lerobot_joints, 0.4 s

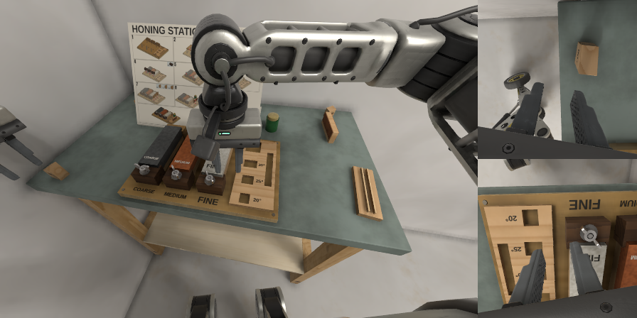R joints 96 17 -87 109 -83 93 96, 347 -4 106, 0 0 -100, 6 100 0, 30. L joints 122 79 -119 101 -83 91 -100, 392 432 94, -1 -1 -100, 86 -50 -1, 33. Torso joints 392. Base. Head -5 48. Camera 119 -7 383, 66 -6 -75, -9 -100 0
{"right_j1.pos": 96.4, "right_j2.pos": 17.5, "right_j3.pos": -86.9, "right_j4.pos": 109.5, "right_j5.pos": -82.8, "right_j6.pos": 92.7, "right_j7.pos": 95.7, "right_grip.pos": 27, "left_j1.pos": 122.0, "left_j2.pos": 79.3, "left_j3.pos": -119.4, "left_j4.pos": 100.5, "left_j5.pos": -83.5, "left_j6.pos": 91.5, "left_j7.pos": -100.5, "left_grip.pos": 30, "t1.pos": 391.9, "forward.pos": 0.0, "left.pos": 0.0, "turn_left.pos": 0.0, "pan.pos": -5.0, "tilt.pos": 48.3}

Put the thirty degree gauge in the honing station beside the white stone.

{"right_j1.pos": 97.8, "right_j2.pos": 39.4, "right_j3.pos": -85.7, "right_j4.pos": 123.4, "right_j5.pos": -80.0, "right_j6.pos": 94.5, "right_j7.pos": 87.9, "right_grip.pos": 27, "left_j1.pos": 116.6, "left_j2.pos": 71.3, "left_j3.pos": -120.5, "left_j4.pos": 87.8, "left_j5.pos": -81.2, "left_j6.pos": 85.2, "left_j7.pos": -99.3, "left_grip.pos": 30, "t1.pos": 392.4, "forward.pos": -0.1, "left.pos": 0.0, "turn_left.pos": 0.0, "pan.pos": -5.0, "tilt.pos": 48.3}
